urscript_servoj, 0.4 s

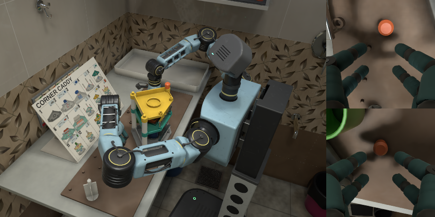R joints 119 27 -115 106 -67 74 -50, 428 -68 69, 0 0 -100, 50 -87 0, 36, tips 19 -26 131, 19 26 131, -19 26 131, -19 -26 131. L joints 110 65 -105 117 99 -89 71, 421 255 70, 0 0 -100, -94 -34 0, 36, tips 19 27 131, 19 -26 131, -19 -26 131, -19 26 131. Torso joints 612. Base. Camera -134 835 904, 38 -68 -63, -85 -52 4
servoj([2.0811, 0.4683, -2.0066, 1.8449, -1.1689, 1.2841, -0.8734]) # right
rq_move(172) # right
set_thumb([0.019, -0.026, 0.131]) # right
set_index([0.019, 0.026, 0.131]) # right
set_middle([-0.019, 0.026, 0.131]) # right
set_ring([-0.019, -0.026, 0.131]) # right
servoj([1.9207, 1.1361, -1.8292, 2.0477, 1.7223, -1.5562, 1.2416]) # left
rq_move(172) # left
set_thumb([0.019, 0.027, 0.131]) # left
set_index([0.019, -0.026, 0.131]) # left
set_middle([-0.019, -0.026, 0.131]) # left
set_ring([-0.019, 0.026, 0.131]) # left
set_torso([0.612])
set_base([0.000, 0.000, 0.0000])

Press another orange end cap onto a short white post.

servoj([2.0455, 0.4542, -2.0448, 1.8516, -1.2097, 1.2294, -0.8587]) # right
rq_move(187) # right
set_thumb([0.019, -0.020, 0.131]) # right
set_index([0.019, 0.020, 0.131]) # right
set_middle([-0.019, 0.020, 0.131]) # right
set_ring([-0.019, -0.020, 0.131]) # right
rq_move(171) # left
set_index([0.019, -0.026, 0.132]) # left
set_middle([-0.019, -0.025, 0.131]) # left
set_base([0.000, 0.000, 0.0002])
